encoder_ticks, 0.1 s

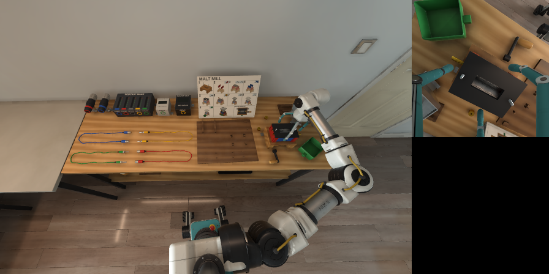R joints 112 71 -100 82 94 -95 -73, 578 -591 133, -1 0 -100, 11 99 0, 138, tips 0 -74 199, 66 39 200, -64 37 200. Torso joints 254. Base. Camera 150 -19 979, 47 -6 -88, -13 -99 -1
3321,2852,914,2977,3117,965,1217,138,0,-74,199,66,39,200,-64,37,200,254,0,0,2048

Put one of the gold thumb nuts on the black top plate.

3333,2848,923,2971,3119,944,1215,136,0,-75,199,65,38,200,-64,38,199,254,0,0,2048
